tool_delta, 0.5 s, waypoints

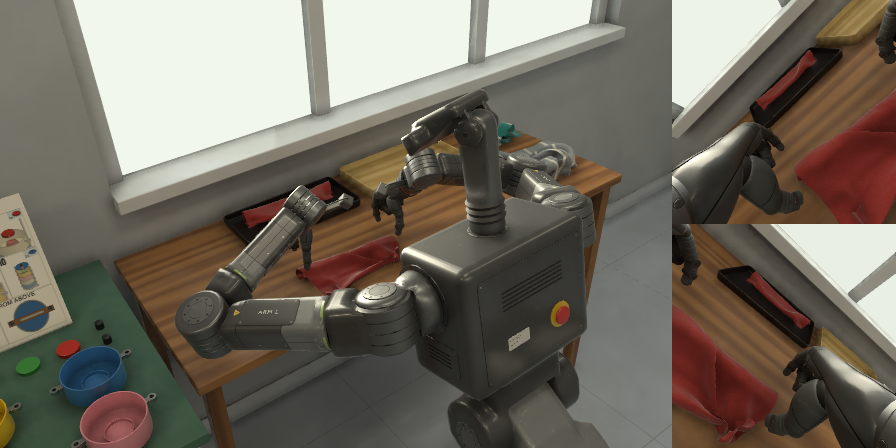R 73 869 1310, -1 100 1, -59 -2 81, 41, tips 15 9 124, 15 85 126, 6 44 74, -10 40 66, -21 39 60. L -137 868 1195, -1 100 2, 41 2 -91, 43, tips 15 -7 124, 15 -87 125, 6 -44 74, -10 -40 66, -21 -39 59. Base. Camera 937, -3 55 83, 100 6 0

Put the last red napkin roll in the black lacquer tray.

R500502504500500509501t500500500i500499500m500500500r500500499l500500500 L499495504499499492501t500501500i500499500m500500500r500500500l500500500 B500500500
